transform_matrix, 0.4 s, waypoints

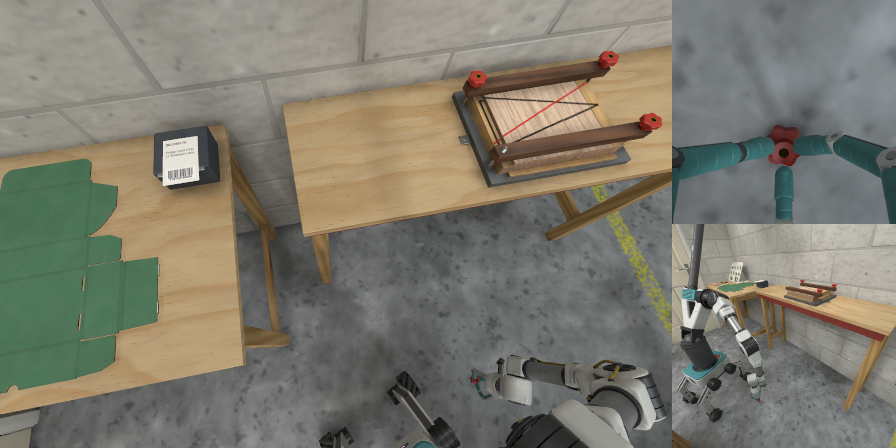R 59 -432 37, 0 0 -100, -98 -18 0, 19, tips 0 -16 200, 14 8 200, -14 8 200. Base. Head -34 69. Camera 494 -40 1444, 30 -20 -93, -56 -83 0
matrix: 0.177 -0.984 0.001 0.059 -0.984 -0.177 0.000 -0.432 0.000 -0.001 -1.000 0.037; gripper: 0.019; thumb: 0.000 -0.016 0.200; index: 0.014 0.008 0.200; middle: -0.014 0.008 0.200
base: 0.000 0.000 0.000
head: -0.599 1.200

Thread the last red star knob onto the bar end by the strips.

matrix: 0.176 -0.984 0.001 0.059 -0.984 -0.176 0.000 -0.432 0.000 -0.001 -1.000 0.084; gripper: 0.018; index: 0.013 0.007 0.200
